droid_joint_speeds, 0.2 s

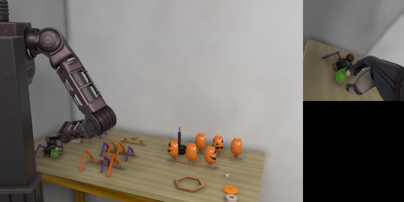R joints -19 35 -36 109 -27 -23 58, 317 -92 58, 28 21 -94, 90 29 33, 28, tips 12 19 105, 20 60 105, 5 59 105, -8 34 56, -18 33 50. Torso joints 839. Base. Camera -1007 -462 611, 97 -4 -24, -4 -100 0

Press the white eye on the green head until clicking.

[0.00, 0.07, -0.02, 0.16, 0.07, -0.12, -0.03, 0.66, 0.000, 0.000, 0.000, 0.001, -0.005, 0.002, 0.000, 0.000, 0.000, 0.000, 0.000, 0.000, 0.000, 0.000, 0.000, -0.001, 0.000, 0.000, 0.00]
